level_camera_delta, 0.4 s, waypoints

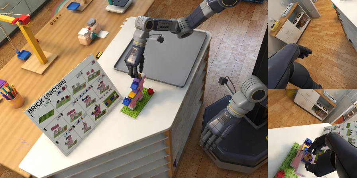R -107 948 857, -1 100 -9, -55 -8 -83, 26, tips 15 27 125, 25 67 126, 6 69 125, -10 40 62, -22 39 56. L 181 903 475, 0 100 0, 87 0 50, 96, tips 15 12 123, 21 -106 124, 4 -106 125, -13 -107 122, -28 -104 102. Base. Camera 1139, -11 78 62, 99 14 0

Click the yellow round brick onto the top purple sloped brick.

R501458538500500500542t500477500i500522500m500521500r500500503l501500503 L500500500 B500500500
